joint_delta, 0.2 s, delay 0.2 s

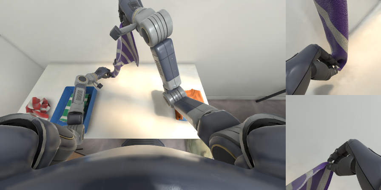R joints -16 54 -19 102 2 -73 15, 570 80 453, 62 31 -72, 64 32 70, 0, tips 17 39 125, 23 54 126, 4 51 126, -13 47 122, -28 49 109. L joints 58 29 -52 70 75 -46 -62, 600 267 53, 38 -22 -90, -78 45 -44, 0, tips 12 -43 124, 23 -55 127, 4 -50 124, -13 -47 122, -28 -49 110. Torso joints 624. Base. Head 0 62. Camera 98 1 666, 47 0 -88, 0 -100 0

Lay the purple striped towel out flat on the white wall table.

Rt501522492i498487495m501493496r500500500l500501500 L500500500500500500500533t503521500i498483499m500478502r500478500l500480500
